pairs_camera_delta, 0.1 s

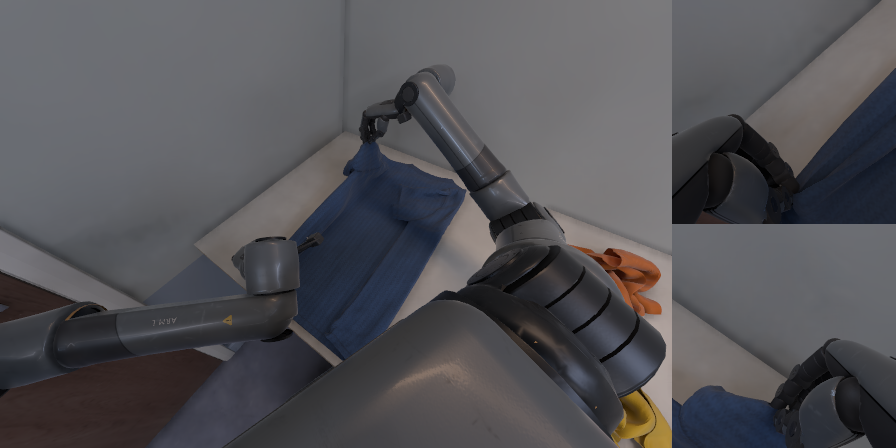R 103 -249 682, -10 54 84, -75 -59 29, 0, tips 17 49 119, 25 60 125, 6 55 124, -13 51 121. L -157 112 526, 0 62 79, 76 51 -40, 0, tips 15 -48 120, 24 -55 124, 6 -57 125, -13 -50 121. Base. Head -31 52. Camera 1350, 0 -62 -78

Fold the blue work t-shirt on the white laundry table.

R: position x=+27 y=+9 z=-20 rotation rx=+1.4 ry=-0.1 rz=+3.3 thumb thumb_x=+4 thumb_y=+23 thumb_z=-13 index index_x=-2 index_y=-23 index_z=-11 middle middle_x=+0 middle_y=-10 middle_z=-5 ring ring_x=+0 ring_y=+0 ring_z=+0 | L: position x=+8 y=+3 z=-6 rotation rx=-0.1 ry=+0.0 rz=+0.0 thumb thumb_x=+7 thumb_y=-25 thumb_z=-15 index index_x=-2 index_y=+19 index_z=-9 middle middle_x=+0 middle_y=+14 middle_z=-6 ring ring_x=+0 ring_y=+0 ring_z=+0 | base forward=+0 left=+0 turn_left=+0.0
